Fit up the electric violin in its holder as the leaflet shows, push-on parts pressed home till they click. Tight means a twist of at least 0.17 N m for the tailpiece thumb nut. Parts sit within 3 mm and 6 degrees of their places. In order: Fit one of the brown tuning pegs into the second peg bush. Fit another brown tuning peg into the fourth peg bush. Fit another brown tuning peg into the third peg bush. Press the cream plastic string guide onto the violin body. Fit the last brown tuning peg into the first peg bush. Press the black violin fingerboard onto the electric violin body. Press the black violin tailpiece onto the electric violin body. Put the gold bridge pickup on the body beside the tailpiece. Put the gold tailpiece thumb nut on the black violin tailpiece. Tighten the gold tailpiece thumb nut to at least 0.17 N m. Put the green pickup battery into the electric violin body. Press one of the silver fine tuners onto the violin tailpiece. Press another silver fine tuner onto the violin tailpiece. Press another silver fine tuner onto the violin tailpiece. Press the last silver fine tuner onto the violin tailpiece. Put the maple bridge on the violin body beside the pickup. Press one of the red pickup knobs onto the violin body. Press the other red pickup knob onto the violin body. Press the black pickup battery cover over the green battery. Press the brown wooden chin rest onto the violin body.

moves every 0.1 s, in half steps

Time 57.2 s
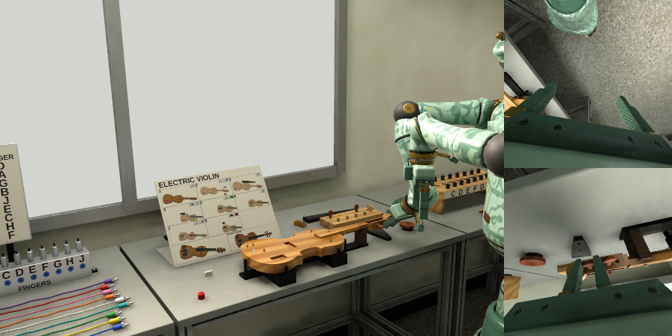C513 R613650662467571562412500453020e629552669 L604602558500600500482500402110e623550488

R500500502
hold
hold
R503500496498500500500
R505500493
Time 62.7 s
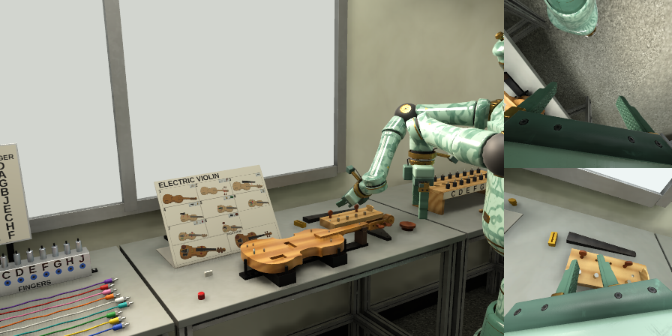C513 R577638701460554574571467562034e638557693 L604602558500600500481500402110e623550488

R466518540479532550500e501528496
R469522536482528544500e501534494
R481524522488518527500e501532494
R493522507496506512500e499524494
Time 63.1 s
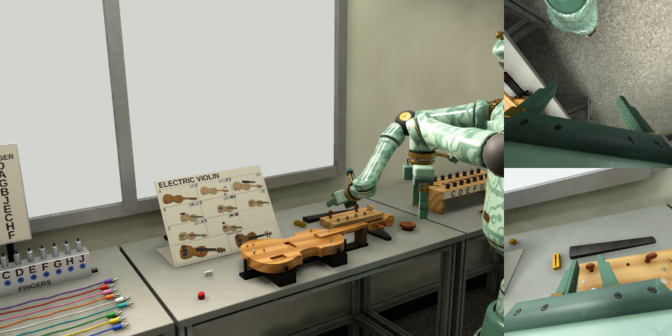C513 R571643709460551576588499548034e638564692 L604602558500600500482500402110e623549488

R500514498e501512496
R502508498e500506498
hold
hold
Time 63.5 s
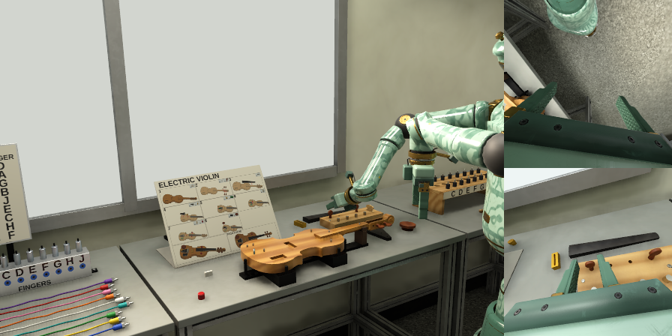C513 R571645709459551576588500548034e638566691 L604602558500600500482500402110e623550488

hold
hold
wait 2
R497510506500500502500
R494522511499502504500
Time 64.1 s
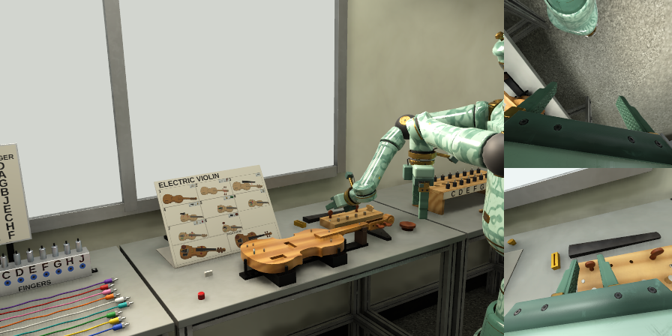C513 R570647710459550576588501548034e638567691 L604602558500600500482500402110e623550488

R494530511
R494530511500500502500
R497524510
R499516506
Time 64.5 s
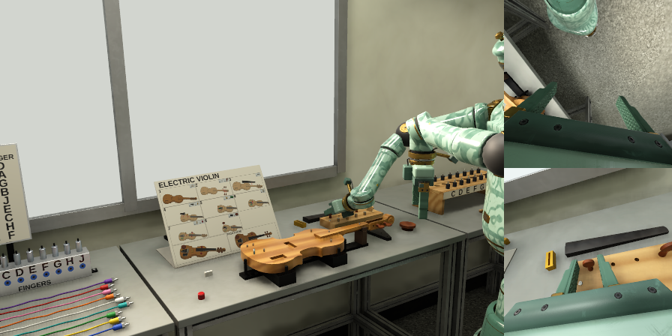C513 R569653712458550576588502547034e638573689 L604602558500600500482500402110e623550488

R500508502
hold
hold
R500498500500500500466
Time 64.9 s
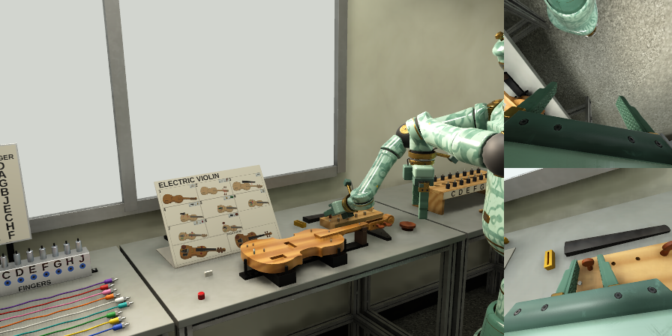C513 R569654712458550576588502547033e638574689 L604602558500600500482500402110e623550488

hold
hold
hold
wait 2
R500486500
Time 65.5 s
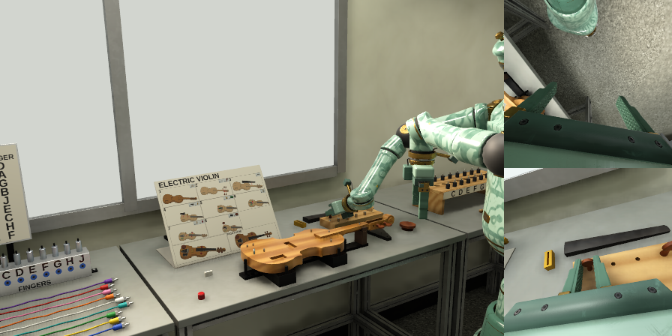C513 R569653712459550576588501547020e638574689 L604602558500600500482500402110e623550488

R500470500
R500454500e496456512
R502444500
R504438499496500499500
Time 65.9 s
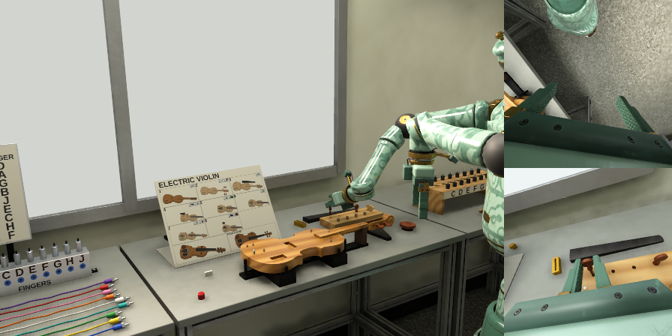C513 R569643712458550575588502548020e638566692 L604602558500600500482500402110e623549488

R511444493491502495500
R527464482472502484500
R541488465452500471500
R546502458440500465500
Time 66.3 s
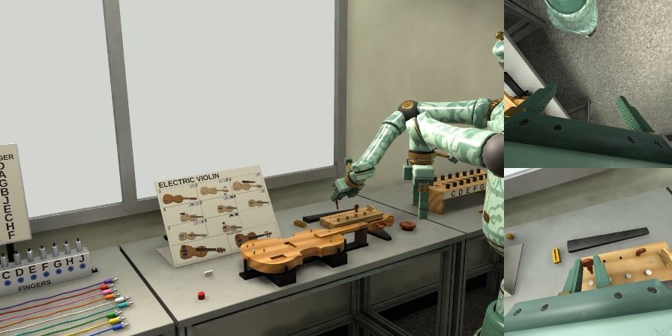C513 R575637706467573560588501547020e642555701 L604602558500600500482500402110e623549488

R546506456438500465500
R545510456438500465500
R542510457436500465500
R542512457436500465500
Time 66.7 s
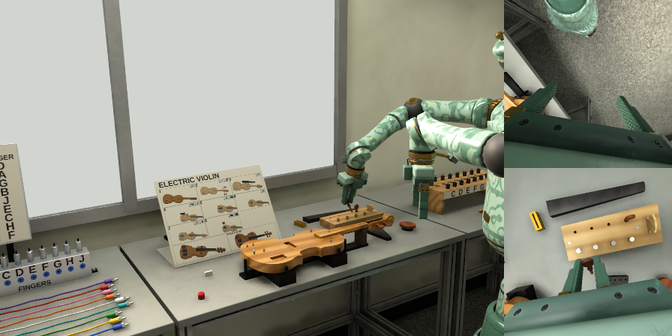C513 R584639697489597521588500548020e650554710 L604602558500600500482500402110e623549488

R542514457438500465500
R540520459438500467500
R540526459436500467500
R538532459438500467500
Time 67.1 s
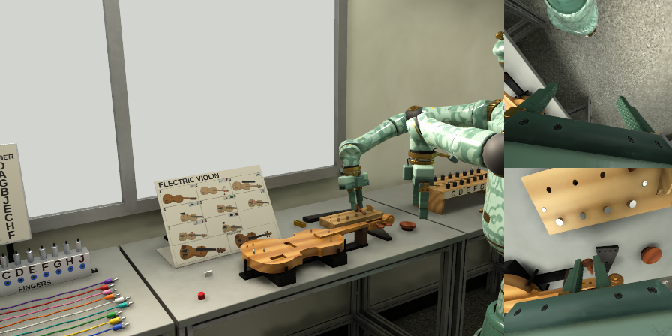C513 R593644688513596476588500548020e652562712 L604602558500600500482500402110e623549488

R534536460444500470500
R524532469466500481500
R515524480487500492500
R507514491
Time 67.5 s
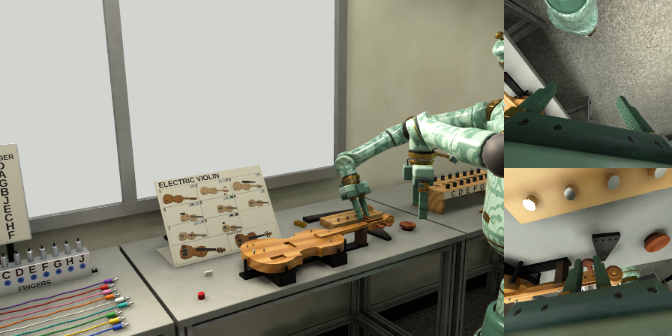C513 R597650683524587456587500549020e649571707 L604602558500600500482500402110e623549488

R505508497
hold
hold
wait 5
R500498498
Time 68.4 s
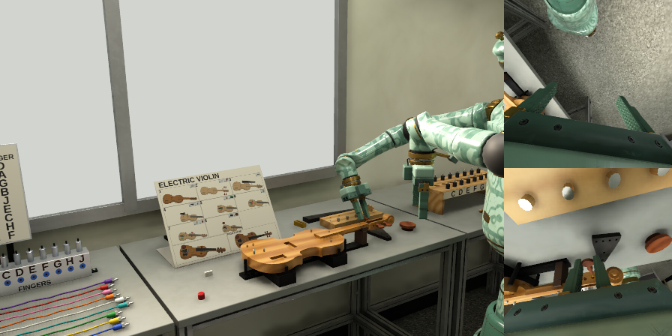C513 R597650683524587457587500549020e649572706 L604602558500600500482500402110e623549488

R503498496498502500500
R503496494
R503496494
R503496494
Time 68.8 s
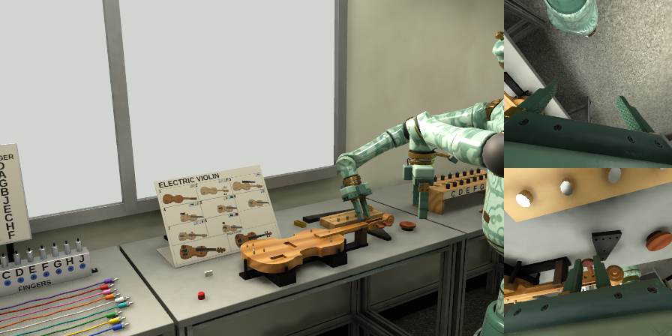C513 R597650681524586456588500548020e650572707 L604602558500600500482500402110e623549488

R505498493
R507498491
R508498489498500500500
R506500489
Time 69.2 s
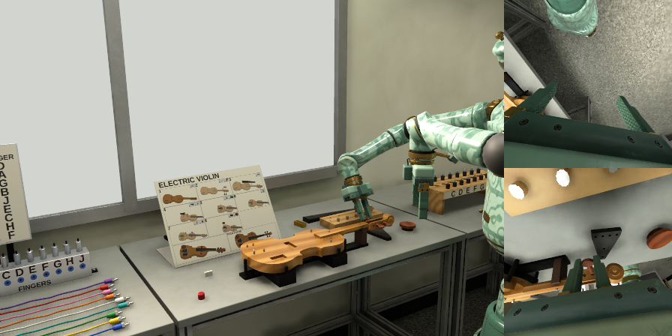C513 R598650680524586455588501548020e651571708 L604602558500600500482500402110e623549488

R506500489
R505498491
R507498491
R507500491
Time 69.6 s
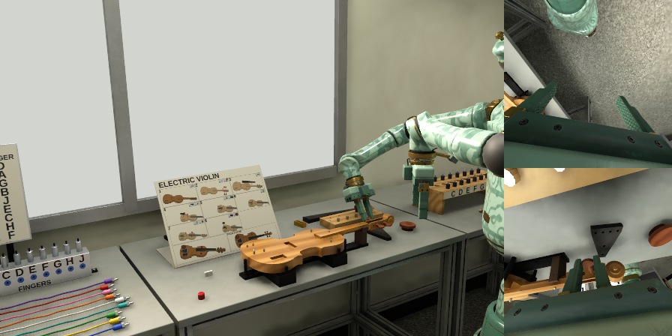C513 R599650678524586455588501548020e651571709 L604602558500600500482500402110e623549488

R508500489
R508498487
R508498487
R508500485
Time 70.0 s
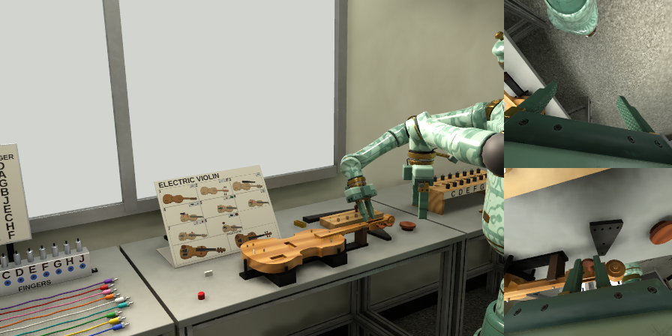C513 R601650676524586455588501548020e652571710 L604602558500600500481500402110e623549488

R508500487
R508500485
R510500483
R513498480
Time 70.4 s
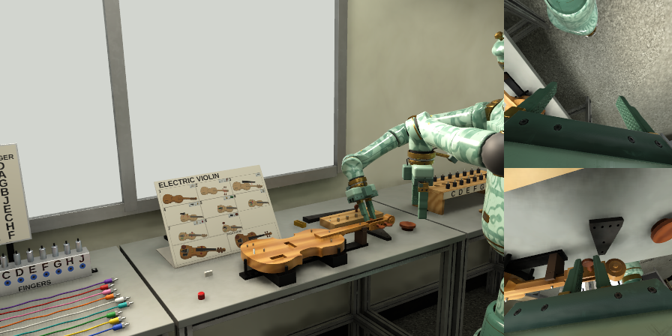C513 R601650675523587456588501548020e653571711 L604602559500600500481500402110e623549488

R511498481
hold
R505500493
R503500496
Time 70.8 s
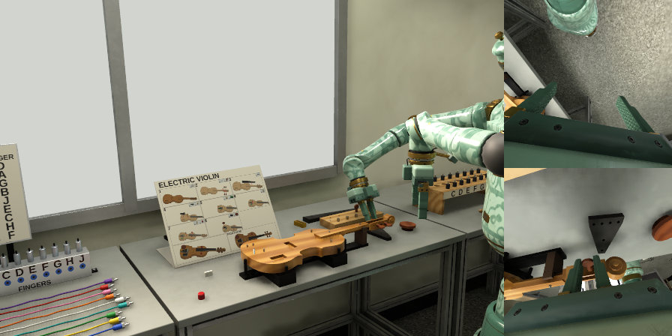C513 R602650673523587456588501548020e653571711 L604602559500600500481500402110e623549488

R500498500
hold
R500498500
hold
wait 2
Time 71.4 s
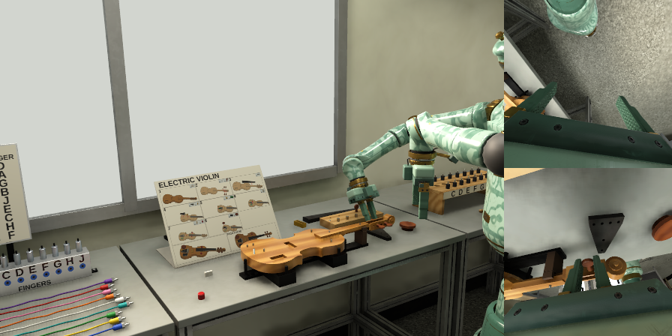C513 R602650673524586455588500548020e653571710 L604602558500600500482500402110e623549488

R497500506
R497500508
hold
R499500504
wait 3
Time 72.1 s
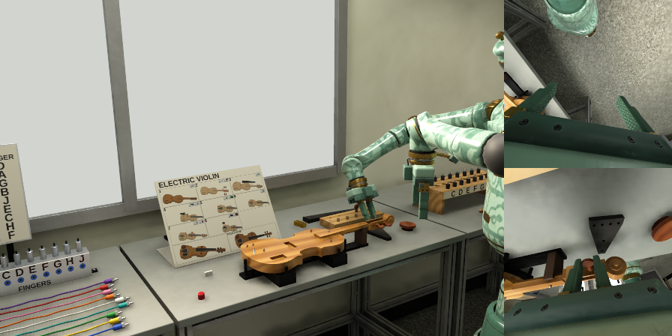C513 R602650674524586455588501548020e652571710 L604602558500600500482500402110e623549488

R497500508
hold
R497500508
hold
hold
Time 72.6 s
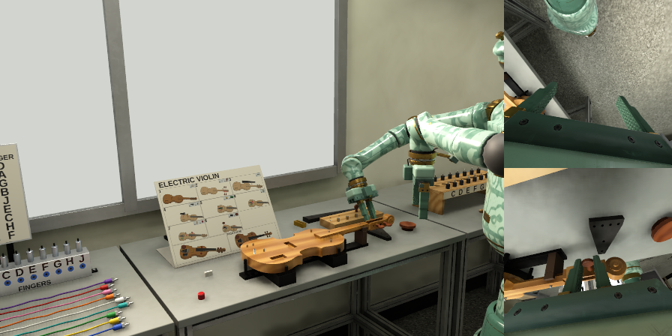C513 R601650674524586454588501548020e652571710 L604602558500600500482500402110e623549488

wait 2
R505500497
R510498487
R510500485
hold
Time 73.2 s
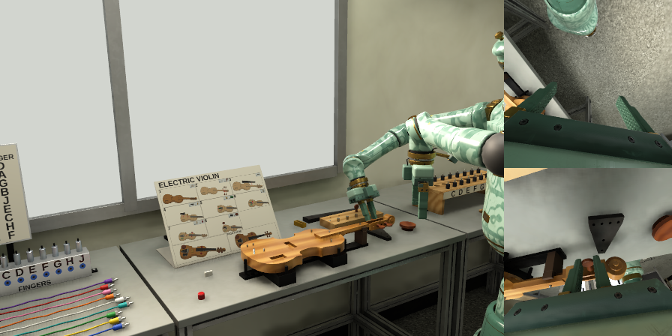C513 R602650673523586455588501547020e653571711 L604602559500600500481500402110e623549488

R503500496
R502500500
hold
R502500500500500500510
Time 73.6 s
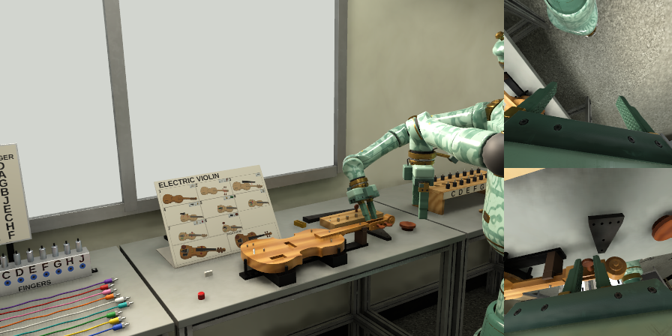C513 R602650673524586455588501548020e653571710 L604602558500600500482500402110e623549488

R502500500500500500507
hold
hold
R498496502
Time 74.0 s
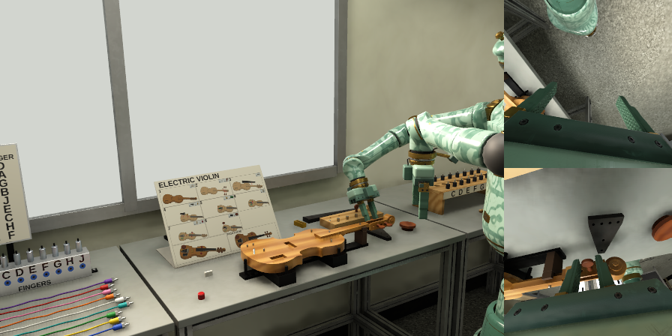C513 R602650673524586455588501548027e653571711 L604602558500600500482500402110e623549488

R492482511
R487466520500498500500
R485460520503484510500
R482460512507466523500
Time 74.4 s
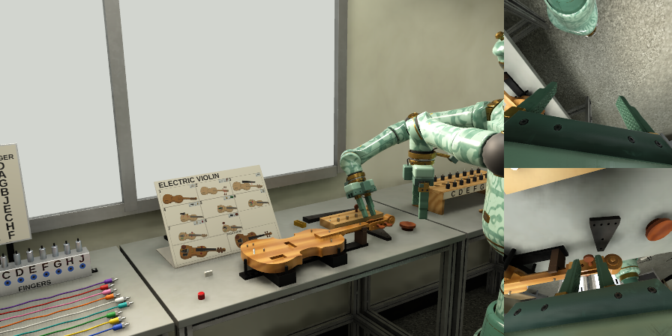C513 R600644677523587457586503552027e652568711 L604602558500600500482500402110e623549488

R483466504512454532500
R484474500515448534500
R484478498518444533500
R484478498518444529500
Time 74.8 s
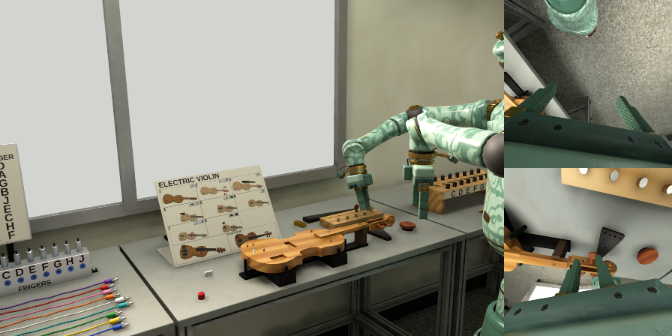C513 R596638677514595474558513580027e653561712 L604602558500600500482500402110e623549488

R484478498518442527500
R484478496521442523500
R482474496524442519500e482460483
R483474494522448515500
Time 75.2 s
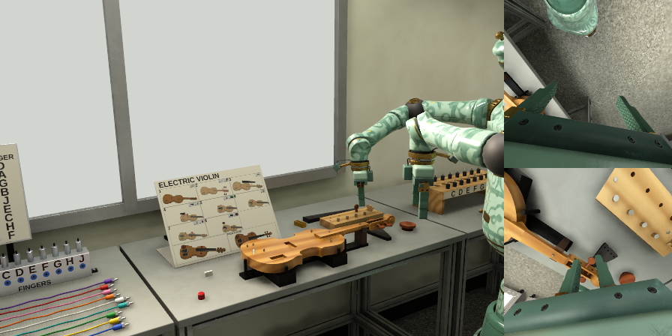C513 R592634676504600494517506598027e650553711 L604602558500600500482500402110e623550488

R488482496513468510500
hold
hold
hold
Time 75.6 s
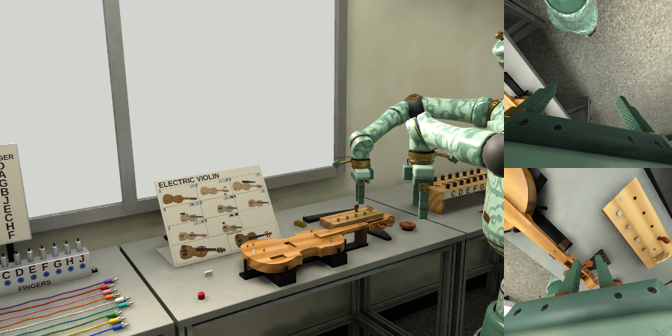C513 R591631676500600500502500600027e649551710 L604602558500600500481500402110e623550488

hold
hold
B502500501
B505500503
B506500504
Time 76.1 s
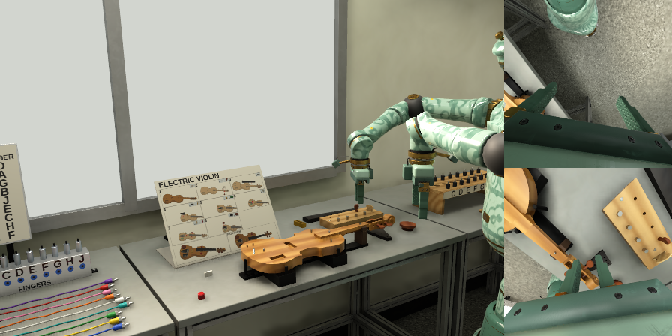C513 R590631676500600500502500600027e648551710 L604602558500600500482500402110e622550488

B507500505
B509500506
B511500507
B513500508
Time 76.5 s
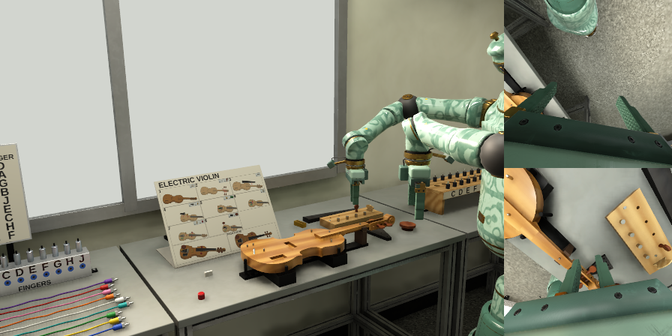C513 R585631674500600500501500600027e642551709 L600602557500600500484500401110e620550487

B514500509
B515500509
B517500510
B518500512
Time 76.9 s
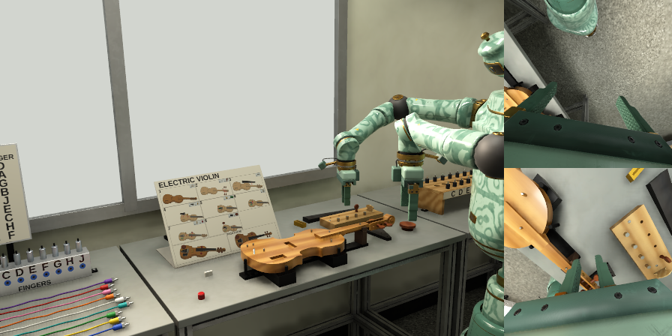C513 R576631672500600500498500600027e633551708 L595602555500600500486500401110e617550486

B520500513
B521500513
B522500513
B523500514
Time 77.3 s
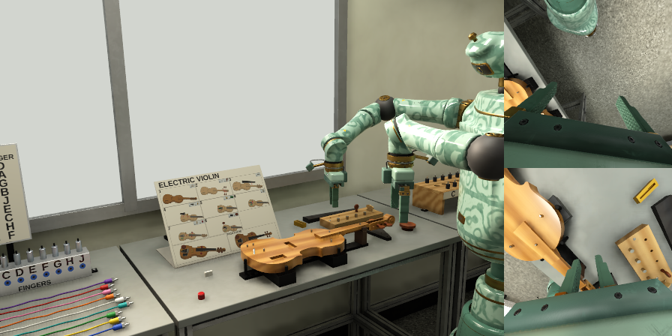C513 R564631668500600500494500600027e620551707 L588602552500600500490500400110e613550484

B524501515
B525501516
B526500517
B526500517
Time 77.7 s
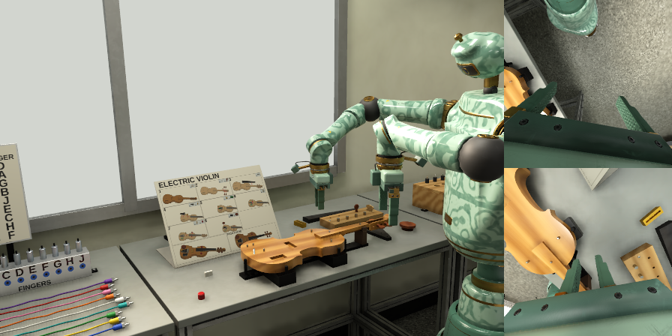C513 R550631663500600500489500599027e604551704 L579602548500600500495500400110e607550482

B527500517
B528500517
B528501518
B528501518
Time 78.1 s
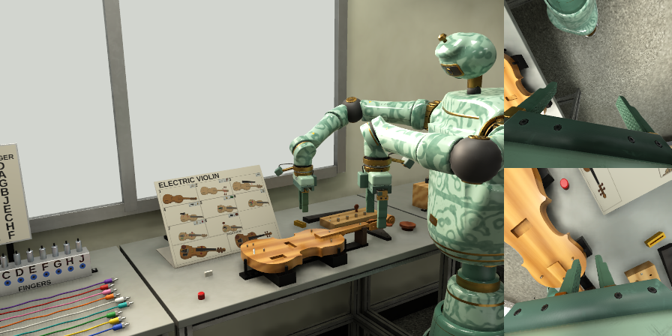C513 R535631657500600499484501599027e587551701 L570602544500600500500500400110e602550478

B528500518
B529500518
B529500518
B528500518
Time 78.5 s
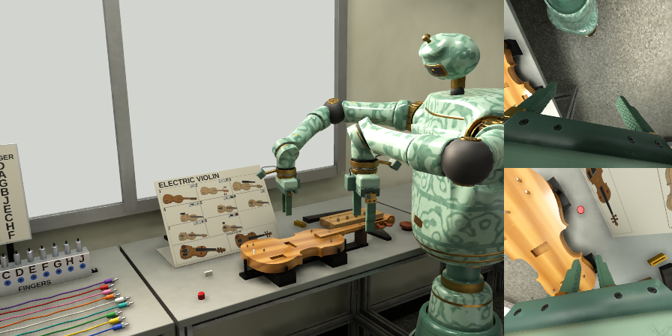C513 R520631650500600500479500598027e569551696 L561602539500600500506500400110e596550475

B528501518
B528501517
B527500517
B527500517
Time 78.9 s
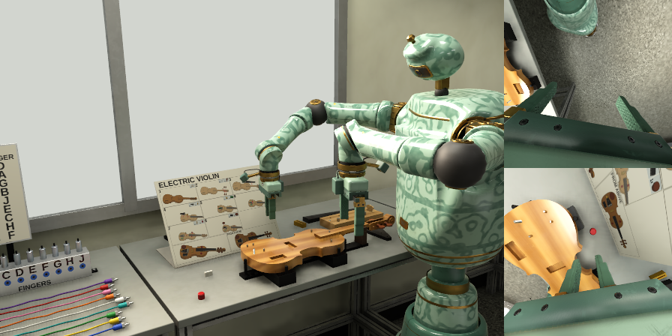C513 R506631641500600500474500596027e552551691 L552602533500600500511500401110e591550471

B527500517
B526500516
B525500516
B524501515
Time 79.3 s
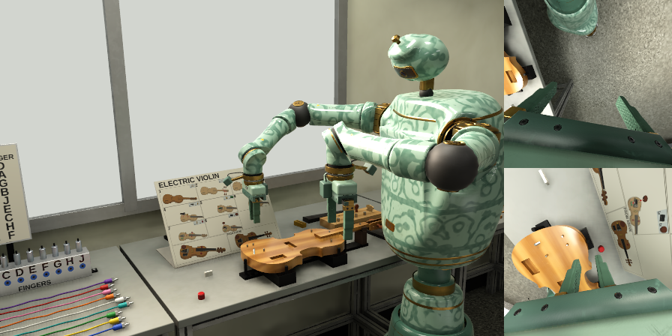C513 R493631634500600500469500595027e536551685 L544602527500600500516500401110e586550468

B523501514
B521500514
B520500513
B520500512
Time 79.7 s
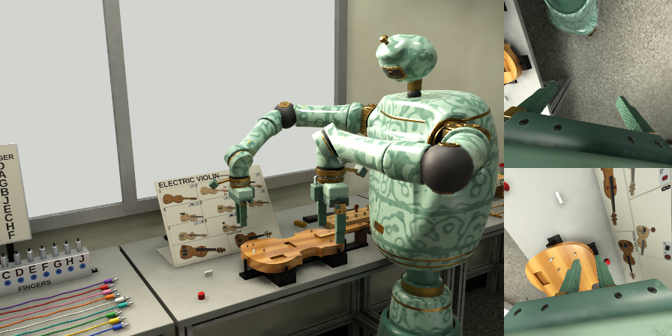C513 R482631626500600500465500594027e524551679 L538602522500600500520500402110e582550464

B518500511
B517500511
R502498500 B515500510
B514500509
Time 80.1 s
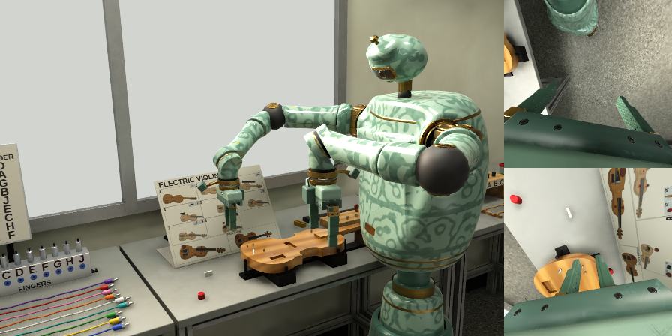C513 R474631620500600500462500593027e514551675 L533602518500600500523500403110e579550461

B512500507
B511500506
B509500506
B507500505
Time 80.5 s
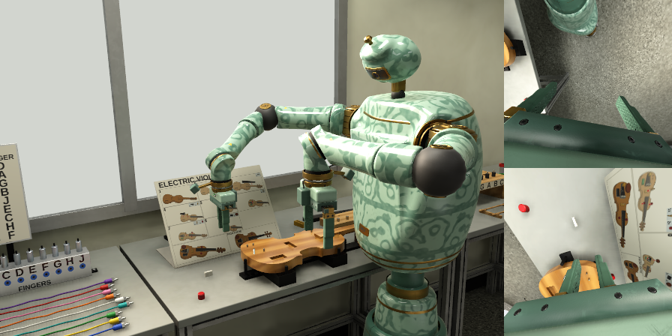C513 R469631616500600500460500592027e508551672 L530602515500600500525500403110e577550460

B505500504
B504500502
hold
hold
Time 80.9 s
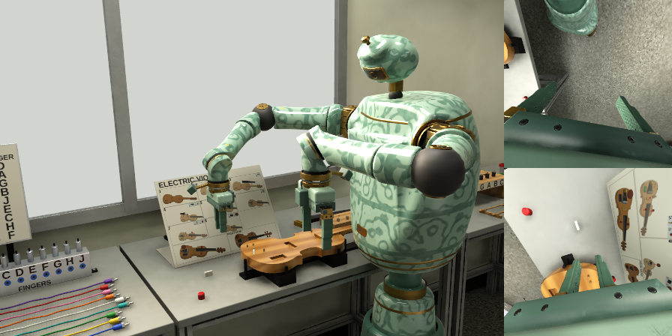C513 R467631615500600500460500591027e505551670 L529602514500600500526500403110e576550459

hold
R497494495
R488496488500498500500
R477526477500496500500
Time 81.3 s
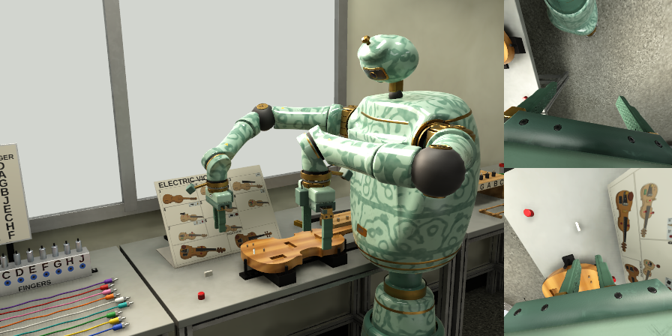C513 R466631614500600499459501591027e505551669 L529602514500600500526500403110e576550459

R470560468500494500500
R466574467500492500500
R468572469500492502500
R475564476502492502500
